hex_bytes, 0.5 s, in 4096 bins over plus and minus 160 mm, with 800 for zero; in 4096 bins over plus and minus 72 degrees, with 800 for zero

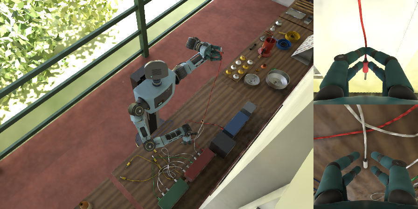R 168 1745 728, 5 100 1, 13 0 -99, 23, tips 19 -20 131, 19 19 131, -19 19 131, -19 -19 131. L 341 1009 970, 71 -15 -69, 70 0 72, 0, tips 19 6 130, 19 -5 131, -19 -12 131, -19 12 131. Base. Camera 2594, -4 85 53, 100 5 0

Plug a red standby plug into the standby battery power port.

800800800800800800CC88008008008008008008008008008008008009CD7887EB8008B17F8FFF800800800800800800800800800800800800800800800
